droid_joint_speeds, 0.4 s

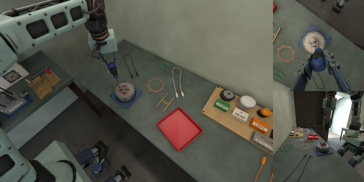R joints -12 19 3 81 0 78 144, 520 131 254, 2 2 -100, -78 63 0, 31. Torso joints 301. Base. Camera 316 -253 689, 35 41 -84, 66 -75 -9

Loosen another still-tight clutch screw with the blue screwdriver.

[0.26, 0.06, 0.34, -0.07, -0.09, 0.06, -1.54, 0.99, -0.003, 0.000, 0.000, 0.000]
